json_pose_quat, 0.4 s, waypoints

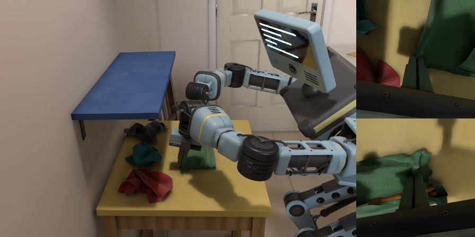R 599 -73 20, 6 1 -100, 0 -100 -1, 2. L 646 111 31, 22 1 -98, -98 0 -22, 2. Base. Camera 561 1156 715, 8 -90 -44, -100 -6 -5
{"right": {"position": [0.599, -0.073, 0.020], "rotation": [0.004, -1.000, -0.002, -0.029], "gripper": 0.002}, "left": {"position": [0.646, 0.111, 0.031], "rotation": [0.082, -0.705, 0.701, -0.075], "gripper": 0.002}, "base": [0.000, 0.000, 0.000]}

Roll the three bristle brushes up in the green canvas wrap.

{"right": {"position": [0.601, -0.072, 0.023], "gripper": 0.003}, "left": {"gripper": 0.003}}
